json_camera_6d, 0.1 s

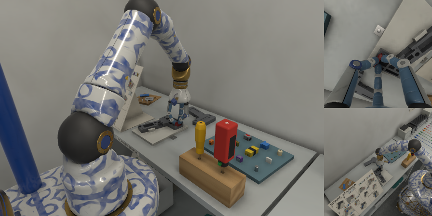R 71 54 972, -2 93 36, -66 -28 70, 9, tips 0 -6 145, 13 8 147, -14 8 146. Base. Camera 1303, -5 -91 -42
{"arm": {"position": [0.071, 0.054, 0.972], "rotation": [-0.751, 0.225, -0.621, -0.660, -0.282, 0.696], "gripper": 0.009, "thumb": [0.000, -0.006, 0.145], "index": [0.013, 0.008, 0.147], "middle": [-0.014, 0.008, 0.146]}, "base": [0.000, 0.000, 0.000]}

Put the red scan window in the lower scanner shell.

{"arm": {"position": [0.071, 0.054, 0.972], "rotation": [-0.751, 0.225, -0.621, -0.660, -0.282, 0.696], "gripper": 0.015, "thumb": [0.000, -0.009, 0.144], "index": [0.016, 0.008, 0.147], "middle": [-0.017, 0.009, 0.147]}, "base": [0.000, 0.000, 0.000]}
